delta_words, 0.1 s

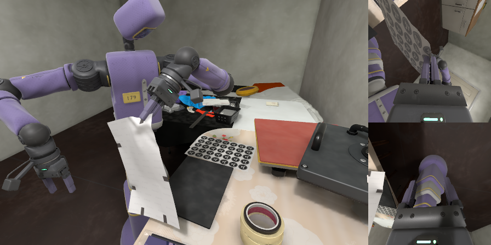R -377 402 423, 13 99 -6, -98 14 13, 56. L -98 176 419, -58 67 -47, -52 -74 -42, 2. Camera 519, -1 42 91, 100 3 0

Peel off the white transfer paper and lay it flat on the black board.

L right 15 down 7 away 12 tipaway 0 close 2
